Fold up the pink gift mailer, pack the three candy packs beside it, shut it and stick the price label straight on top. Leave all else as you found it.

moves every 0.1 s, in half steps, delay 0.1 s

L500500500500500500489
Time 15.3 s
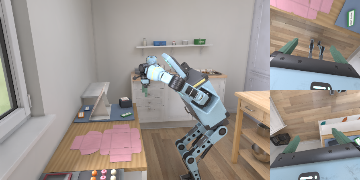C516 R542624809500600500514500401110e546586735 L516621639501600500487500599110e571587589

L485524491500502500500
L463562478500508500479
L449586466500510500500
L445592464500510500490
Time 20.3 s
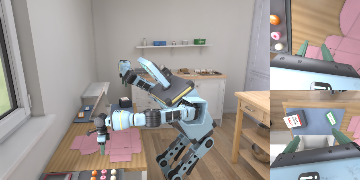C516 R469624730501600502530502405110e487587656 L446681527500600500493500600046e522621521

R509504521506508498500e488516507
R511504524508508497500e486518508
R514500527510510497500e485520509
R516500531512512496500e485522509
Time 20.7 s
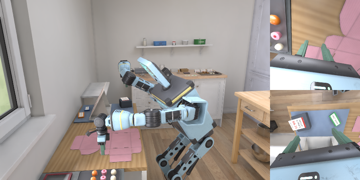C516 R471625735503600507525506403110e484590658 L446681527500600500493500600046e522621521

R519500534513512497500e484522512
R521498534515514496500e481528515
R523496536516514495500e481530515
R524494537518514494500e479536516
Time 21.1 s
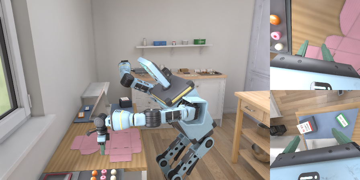C516 R475625742507598517515516402110e480596661 L446681527500600500493500600046e522621521

R527492538521516494500e481536518
R528488539522518493500e481538518
R531484540524518494500e480540526
R532480538525516493500e482542522
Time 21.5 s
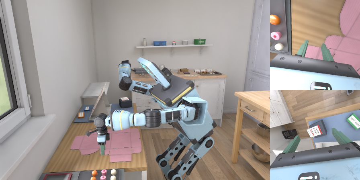C516 R481623751514594530505530405110e476603665 L446681527500600500493500600046e523621521

R534474537528516491500e483546523
R534468534530518490500e482552526
R535464531533518490500e484552528
R535458529535516490500e486558528
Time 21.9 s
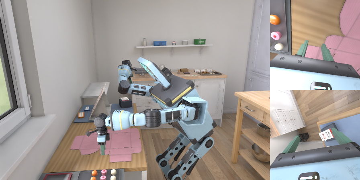C516 R488617759524585547495549413110e472613670 L446681527500600500493500600046e523621521

R533450523537514489500e489556531
R529442515540514487500e492558532
R525440509542514485500e494564535
R521436501543514484500e498562540
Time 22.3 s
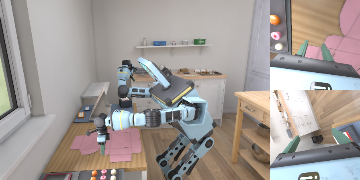C516 R495606764537566565491572432110e469626677 L446681527500600500493500600046e522621521

R515430493546512484500e501562537
R507428482548510483500e505564542
R498426471549508482500e509566544
R489424460552506480500e514568547
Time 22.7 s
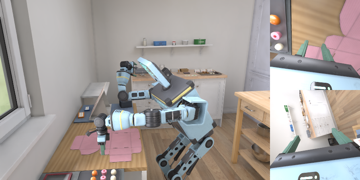C516 R499591763549536580496592461110e469640685 L446681527500600500493500600046e522621521

R481426449553502477500e518566547
R468430436554500476500e522564548
R457440425556500474500e526562550
R445450413556496471500e530562552
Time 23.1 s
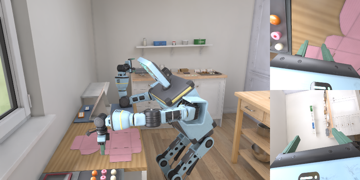C516 R494575752553493585511599501110e473654696 L446681527500600500493500600046e523621521

R433462400558492470500e536558553
R425478391558490467500e540554555
R416498383559488465500e545552558
R410522375559486462500e550548558
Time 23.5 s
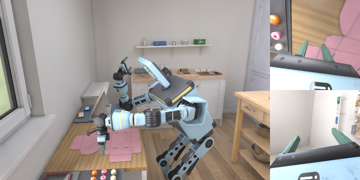C516 R480566730541446573531584545110e480667707 L446681527500600500493500600046e523621521

R406544366561482461500e554542560
R500500503500500500500
hold
hold
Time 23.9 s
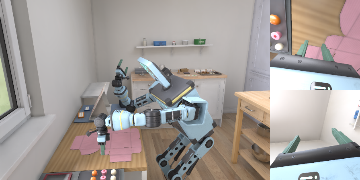C516 R472567717530428562537569562110e485671713 L446681527500600500493500600046e523621521

hold
hold
hold
R498502501500500500500e501494512
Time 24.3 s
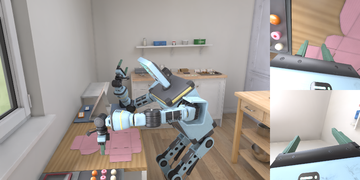C516 R472568717530428562537569562110e485672713 L446681527500600500493500600046e522621521

Re503490520
R498500504e503488520
Re501492512
hold
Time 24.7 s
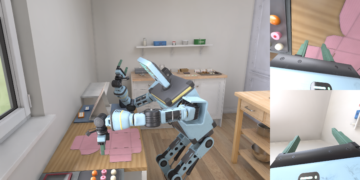C516 R471568717530427562537569562110e486670716 L446681527500600500493500600046e522621521

hold
hold
hold
Re502486522
Re507468548
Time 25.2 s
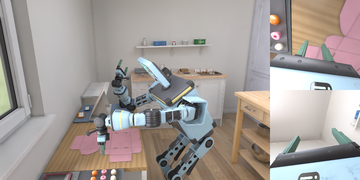C516 R471568717530428562537569562110e486669716 L446681527500600500493500600046e522621521

Re509458557
Re510454555
Re512452551
Re511450547
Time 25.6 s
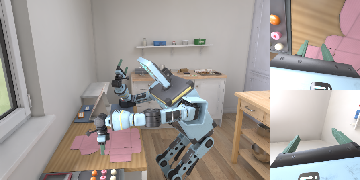C516 R471568717530428562537569562110e487661728 L446681527500600500493500600046e522621521

Re511452540
Re510452535
R498500501e510454530
Re511456527
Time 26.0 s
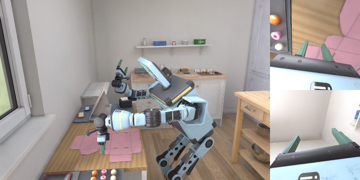C516 R472568717530428562537569562110e490650737 L446681527500600500493500600046e522621521

R501500502e509464521
hold
hold
hold
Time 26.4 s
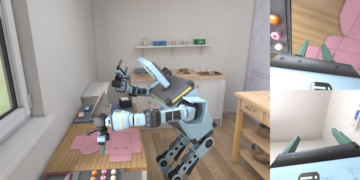C516 R472568717530428562537569562110e491644741 L446681527500600500493500600046e522621521

R495498494502500499486
R478484469514496492500e488516481
R459468438528494484500
R448464416536492477500
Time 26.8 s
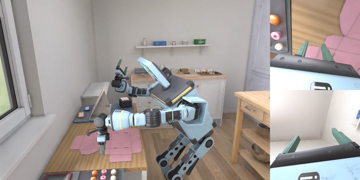C516 R471567716529426561538567564110e490645739 L446681527500600500493500600046e523621521

R444464405540490477500
R442470393543488477500
R441476381544488476500e481490479
R441486369549488475500e482484481
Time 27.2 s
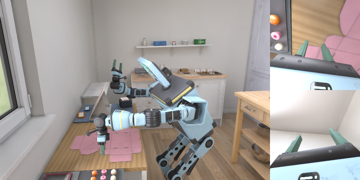C516 R459559697512409540541541581096e486645733 L446681527500600500493500600046e522621521

R445492358552486475500
R450504347554484476500
R453516339558484477500
R463530334560482479500e481480472
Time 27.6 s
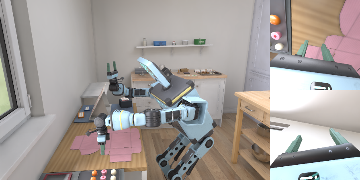C516 R446557663491400499534496594096e481643727 L446681527500600500493500600046e522621521

R470544331561482478500e480476468
R480560328565482480500e480478465
R492574329567482481500e481472466
R502590336568482483500
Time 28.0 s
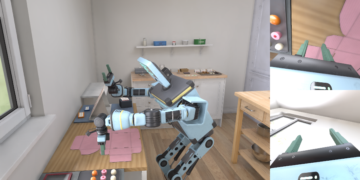C516 R440566626480414454517450585096e476639719 L446681527500600500493500600046e522621521

R512600346569480484500
R522616356571480488500e486460465
R529622374570482489500e486454463
R525602412557488491500e490476467
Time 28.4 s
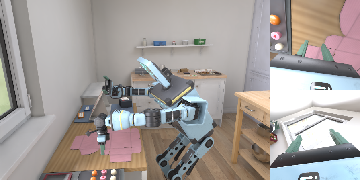C516 R443588591483450415500414550096e473632711 L446681527500600500493500600046e522621521

R521580443544492494500e491522469
R521568458538492496500e493530468
R521572458536492495500e494508472
R530588457546488497500e494484472
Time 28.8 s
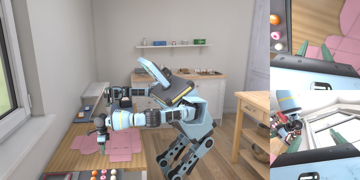C516 R448607576489485402493402516096e471634703 L446681527500600500493500600046e522621521

R540620457562486498500
R544636468569486497500
R543632487570488499500
R538624506570488499500
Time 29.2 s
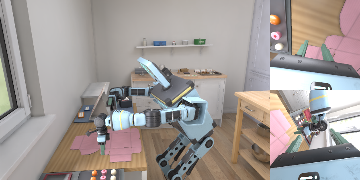C516 R457631567499527404491404473096e469629696 L446681527500600500493500600046e522621521

R534616521568490500500e500458457
R528604536568490503500
R522590548565492505500
R520578558562492505500
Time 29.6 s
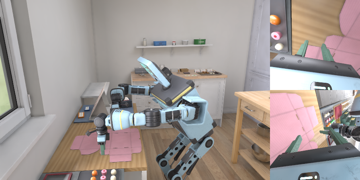C516 R465657571506571430497430429096e469621687 L446681527500600500493500600046e522621521

R513562563559494505500
R509548564558496506500
R506538566556496507500
R503524566552496508500e510468467
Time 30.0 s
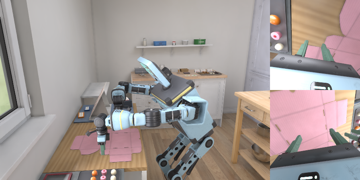C516 R468671585505595469503468405096e470615679 L446681527500600500493500600046e522621521

R499514561546498507500e511468469
R499506541531498504500
hold
hold
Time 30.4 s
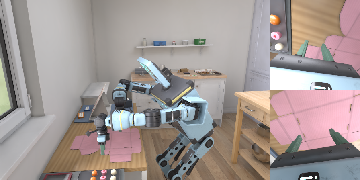C516 R468675597500600501507501400096e472609673 L446681527500600500493500600046e522621521

hold
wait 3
R502502499
hold
hold
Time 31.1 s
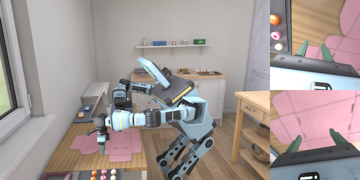C516 R468675597500600502507502400096e472609673 L446681527500600500493500600046e522621521

hold
R503544498 L502528506
R505586496 L505554509
R503588498 L502558506
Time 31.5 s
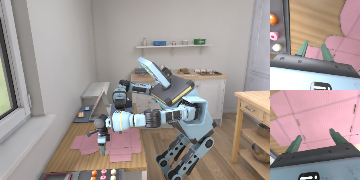C516 R469682597500600502507502400096e472611673 L447685528500600500493500600046e522622520

R502562499 L499542506
R503546500 L499532506
R500536500 L501526504
R501532502 L500516500
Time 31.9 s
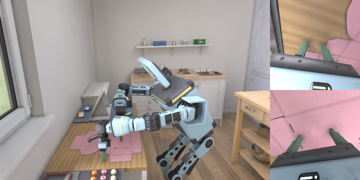C516 R469693596500600500507500400095e471619671 L447694529500600500493500600046e522627521

R501532502
hold
hold
L499508508
L498502517
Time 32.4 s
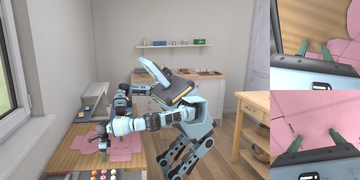C516 R469693596500600500507500400095e471619671 L447694530500600500493500600045e522628521

L496486518
L497470512
L496460518
L497460525
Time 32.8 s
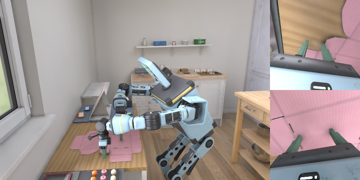C516 R469693596500600500507500400095e470619672 L447690532500600499493501600044e522626521

L495464532
L495472539
L496484556
L494496573
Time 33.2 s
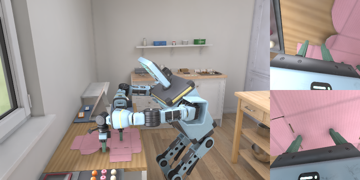C516 R469693596500600500507500400095e470619672 L446681537500600499493501600043e521621522

L491512580
L491510570
L495524562
L495538552e488508527
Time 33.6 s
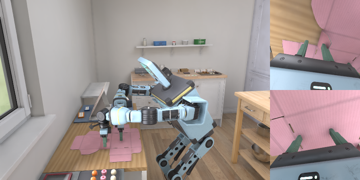C516 R469693596500600500507500400094e471619671 L445683554500600500493500600046e518621528

L495548536e487516523
L497536522
L506478508
L516416495
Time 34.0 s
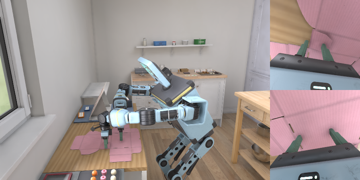C516 R469693596500600500507500400094e471619671 L445690561500600500493500600046e516625533

L540420479
L560462466
L577498453
L591522445
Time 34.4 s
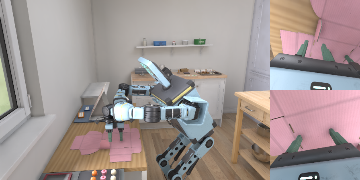C516 R469693596500600500507500400094e471619671 L456676556499600500493500600046e522615523

L596532441e574500412
L596532441e581500419
Re501510492 L594532442e582508429
L597534442e584514435
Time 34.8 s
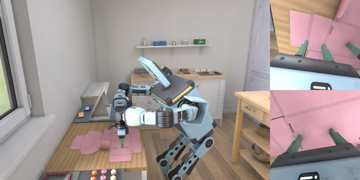C516 R469693596500600500507500400094e471619671 L478682544499600500494500600046e538615504

L591530445e587510443
L585534449
L554542468
L523550490
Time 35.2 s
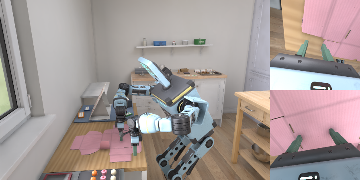C516 R469693596500600500507500400094e471618671 L497689533499600500493500600046e558618491

L503534508
L498510514
L497488515
L497472512
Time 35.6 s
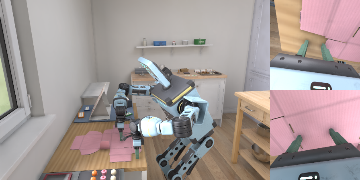C516 R469693596500600500507500400094e471618671 L499694534500600500493500600044e559621490

L495462516
L496460524
L495464532e487474510
L495470539e481480512
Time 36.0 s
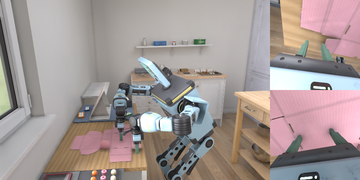C516 R469693596500600500507500400094e471618671 L499685537500600499493501600043e559618490

L494484555e471486518
L494498571
L492510575
L491508570
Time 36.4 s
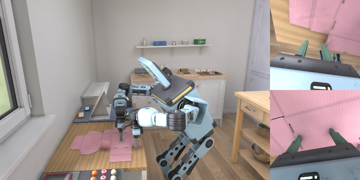C516 R469693596500600500507500400095e471618671 L498682549500600500494501600046e552614494

L493524563
L493540553
L494548538e466512524
L494540522e480510513
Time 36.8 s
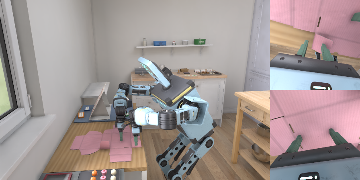C516 R469693596500600500507500400095e471618671 L497688562500600500493500600046e542616501

L491492507
L488442497
L485416494
L485422494
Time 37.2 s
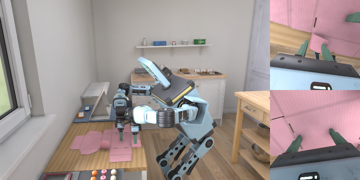C516 R469693596500600500507500400095e471618671 L496682564500600500493500600046e540614503

L489454496
L495486496
L496500498
hold
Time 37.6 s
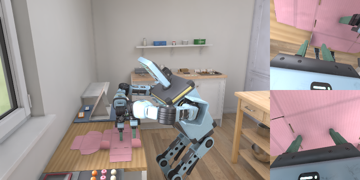C516 R469693596500600500507500400095e471618671 L494674563500600500493500600046e541610503

hold
hold
L496504498
L495506496
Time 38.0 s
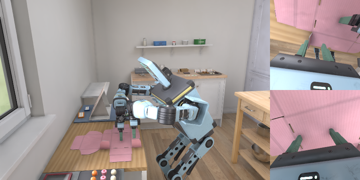C516 R469693596500600500507500400095e471618671 L494673563500600500493500600046e541610503

hold
hold
hold
R507498515504500499496 L459502516500500500520e472494526
R516470533504500499481 L421502536500500500540e443492557
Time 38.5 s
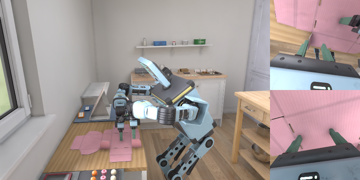C516 R469693596500600500507500400095e471618671 L494674563500600500493500600046e541610503

R527462565 L410502547497500500500
R543476591498500501482 L420504547497500500535
R550488600 L435516537
R549492599499500498484e509486597 L453536524
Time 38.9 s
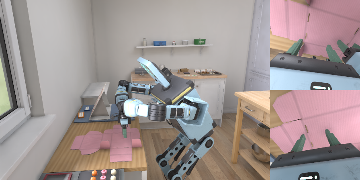C516 R475688610500600501507501400062e470613684 L476675572501600499493501600090e528610516

R549496599e515490595 L473556511
R552500599e520496594 L490570503
R551510592e521506582 L500568500
R546522578e520510568 L500558500
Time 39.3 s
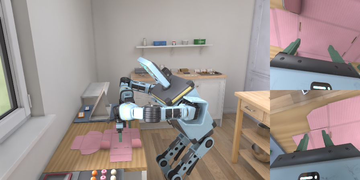C516 R486687632500600500507500400046e473611706 L470686575501600499493502600096e522616522

R530536545e508516537 L500546500
R514542515 L500536500498500501500
R503528500 L499530498
R497512500
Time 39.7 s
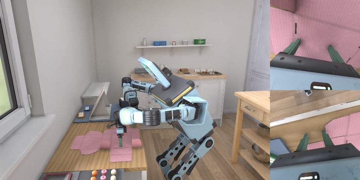C516 R493693643500600500507500400046e475615714 L470693575499600500494500600095e522621522

hold
hold
R495508491
R497506482
R495490481
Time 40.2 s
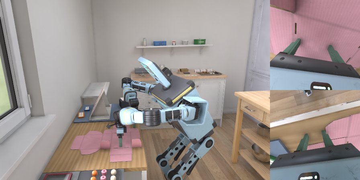C516 R493694642500600500507500400044e475615714 L470693575500600500494500600095e522621522

R495472484
R495462481
R495460474
R496464465e498472478
